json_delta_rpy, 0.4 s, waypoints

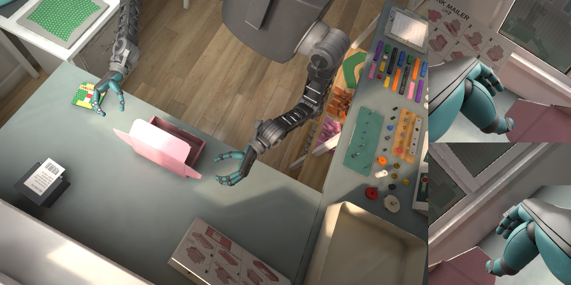R 597 -212 979, 50 80 -33, 85 -53 1, 49, tips 15 15 124, 21 79 126, 4 79 125, -12 80 122. L 523 204 977, 64 -66 -40, -75 -66 -11, 50, tips 15 -14 124, 21 -79 125, 3 -79 125, -12 -80 122. Base. Camera 768 240 1814, -35 -12 -93, -61 78 13

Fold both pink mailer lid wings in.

{"right": {"position": {"x": -0.2, "y": 0.3, "z": 0.2}, "thumb": {"thumb_x": 0.1, "thumb_y": -0.3, "thumb_z": 0.0}, "index": {"index_x": 0.0, "index_y": 0.2, "index_z": 0.0}, "ring": {"ring_x": 0.0, "ring_y": 0.2, "ring_z": 0.0}}, "left": {"position": {"x": 6.6, "y": 0.7, "z": -1.2}, "rotation": {"roll": -6.2, "pitch": 2.0, "yaw": 6.9}, "thumb": {"thumb_x": 0.2, "thumb_y": 0.5, "thumb_z": 0.1}}, "base": {"forward": -0.2, "left": 0.0, "turn_left": 0.0}}
